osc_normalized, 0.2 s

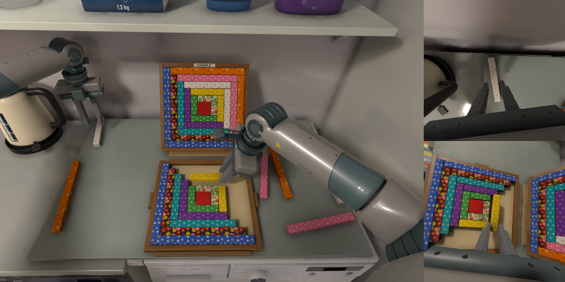R 626 -239 919, 15 31 -94, 98 9 18, 21. L 794 244 916, -1 -1 -100, 33 -94 0, 33. Base. Camera 174 -250 1492, 71 8 -70, 13 -99 2

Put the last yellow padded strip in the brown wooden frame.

[0.000, 0.000, 0.000, 0.000, 0.000, 0.000, 0.84, 0.000, 0.000, 0.000, 0.000, 0.000, 0.000, 0.49, 0.000, 0.000, 0.000]
